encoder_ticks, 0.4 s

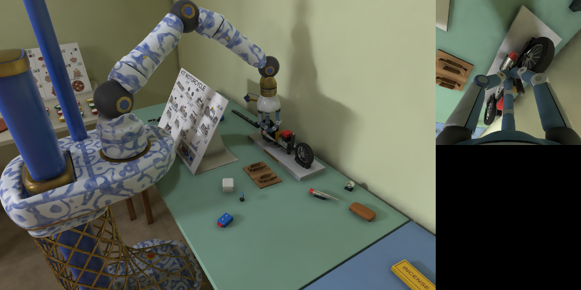R joints -19 51 -36 88 38 48 -30, 603 -45 98, 8 0 -100, 100 -2 8, 2, tips 0 -5 147, 10 6 147, -10 6 147. Torso joints 574. Base. Camera -48 -833 674, 40 74 -54, 87 -49 -3
1836,2629,1641,3051,2480,2599,1708,2,0,-5,147,10,6,147,-10,6,147,574,0,0,2048

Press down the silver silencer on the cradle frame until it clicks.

1839,2635,1646,3052,2484,2591,1705,0,0,-1,144,2,2,144,-1,0,144,574,0,0,2048
